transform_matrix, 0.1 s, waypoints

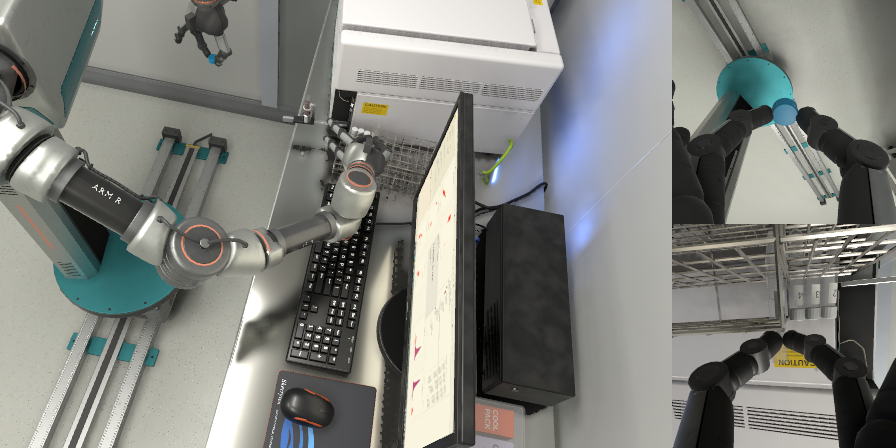R 705 16 887, 22 90 -38, -97 23 -1, 0, tips 0 -11 144, 23 100 132, 0 6 146, -23 100 131. L 328 172 952, -1 0 -100, 77 -63 -1, 18, tips 0 19 145, 23 -88 140, 0 -16 146, -23 -88 140. Base. Camera 542 -752 1811, 8 50 -86, 99 2 11
right matrix: -0.082 -0.973 0.218 0.705 -0.367 0.233 0.901 0.016 -0.927 -0.006 -0.376 0.887; gripper: 0.000; thumb: 0.000 -0.011 0.144; index: 0.023 0.100 0.132; middle: 0.000 0.006 0.146; ring: -0.023 0.100 0.131
left matrix: 0.633 0.774 -0.008 0.328 0.774 -0.633 0.003 0.172 -0.003 -0.009 -1.000 0.952; gripper: 0.018; thumb: 0.000 0.019 0.145; index: 0.023 -0.088 0.140; middle: 0.000 -0.016 0.146; ring: -0.023 -0.088 0.140
base: 0.000 0.000 0.000

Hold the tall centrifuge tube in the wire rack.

right matrix: -0.078 -0.974 0.211 0.705 -0.369 0.225 0.902 0.016 -0.926 -0.007 -0.377 0.887; thumb: 0.000 -0.006 0.144; index: 0.023 0.103 0.129; middle: 0.000 0.002 0.145; ring: -0.023 0.103 0.129
left gripper: 0.002; thumb: 0.000 0.014 0.144; middle: 0.000 -0.010 0.144
base: 0.000 -0.001 0.000
